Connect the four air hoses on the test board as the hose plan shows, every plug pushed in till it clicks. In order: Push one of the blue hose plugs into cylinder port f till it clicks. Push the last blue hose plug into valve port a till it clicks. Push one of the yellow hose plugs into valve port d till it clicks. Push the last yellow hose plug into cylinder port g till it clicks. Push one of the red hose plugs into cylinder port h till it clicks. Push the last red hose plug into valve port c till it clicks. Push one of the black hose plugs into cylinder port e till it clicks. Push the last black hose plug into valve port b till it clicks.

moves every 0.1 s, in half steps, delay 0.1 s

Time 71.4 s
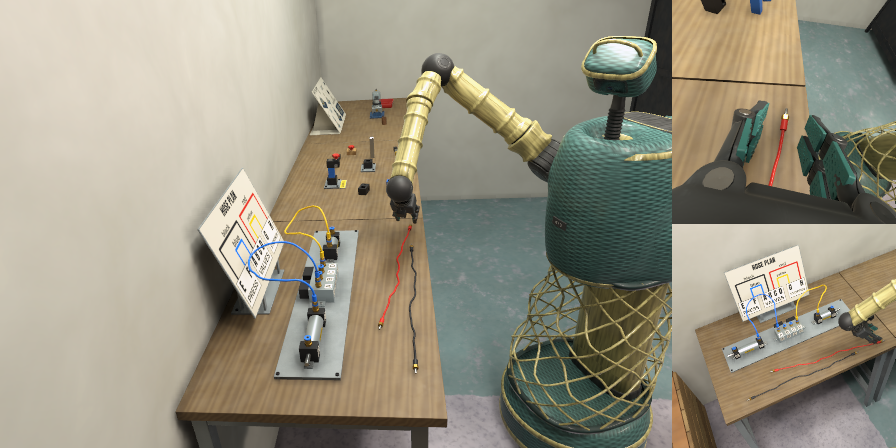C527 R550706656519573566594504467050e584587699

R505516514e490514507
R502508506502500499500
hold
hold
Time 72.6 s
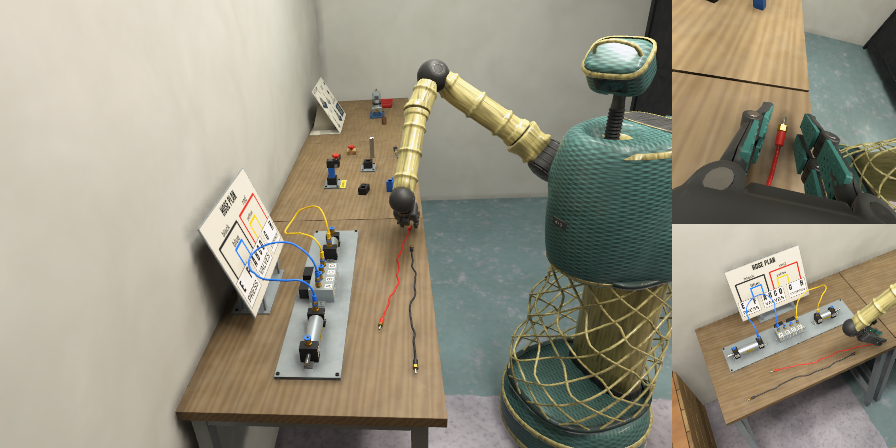C527 R553716663520570569596500472038e581591700

R501510502e495508504
R501504502
hold
R500502500500500500462
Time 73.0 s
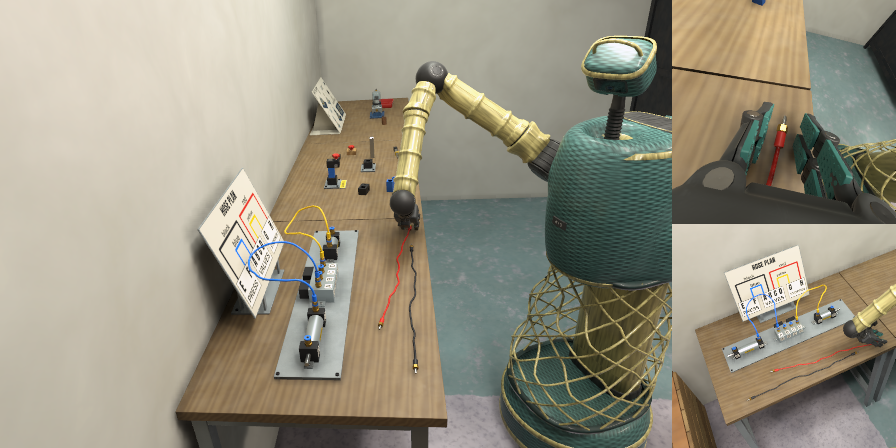C527 R553718664520570569596500472038e580593701

hold
hold
hold
hold
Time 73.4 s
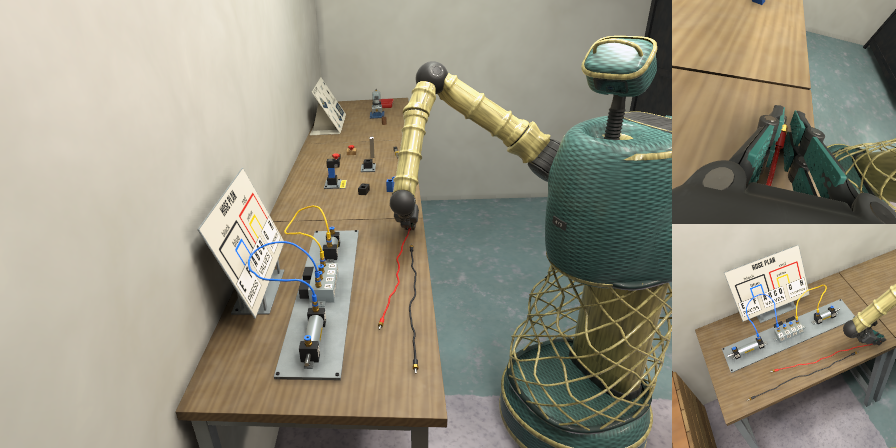C527 R553718664520570569596500472012e580593701

hold
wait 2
R500492500
R498482501498500501500
R490466497491500504500
